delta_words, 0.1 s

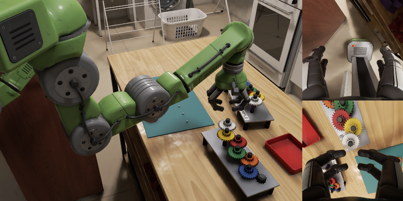R 227 602 737, 0 100 0, -100 0 5, 24, tips 18 -21 131, 18 19 130, -18 19 130, -18 -19 130. L -365 657 902, 0 100 0, 90 0 -44, 126, tips 18 74 147, 18 -74 147, -18 -74 147, -18 74 147. Base. Camera 762, -2 61 79, 100 4 0

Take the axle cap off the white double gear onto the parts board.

R right 2 down 8 near 3 close 4t500501500i500498500m500498500r500502500 L right 0 tipaway 0 B500500500
